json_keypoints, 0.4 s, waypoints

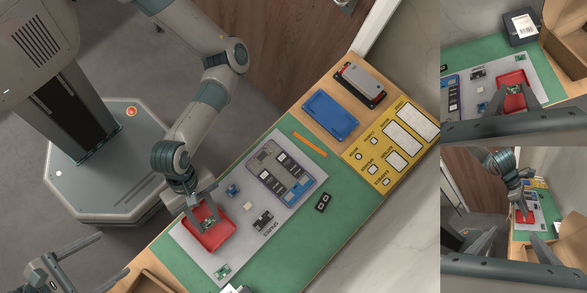R 487 -151 201, 5 74 -67, 100 -8 0, 90. L 572 63 64, 52 -9 -85, -17 -99 0, 42. Base. Camera 693 -11 1179, -21 21 -96, 70 72 0
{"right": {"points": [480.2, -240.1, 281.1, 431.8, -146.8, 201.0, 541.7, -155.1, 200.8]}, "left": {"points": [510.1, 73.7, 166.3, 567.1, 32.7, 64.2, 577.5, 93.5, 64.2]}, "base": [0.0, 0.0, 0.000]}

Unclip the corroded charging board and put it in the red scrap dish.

{"right": {"points": [480.2, -240.2, 280.9, 431.8, -146.9, 200.9, 541.7, -155.2, 200.7]}, "left": {"points": [509.1, 73.8, 143.6, 567.0, 37.8, 41.5, 575.7, 88.8, 41.5]}, "base": [0.1, 0.0, 0.000]}
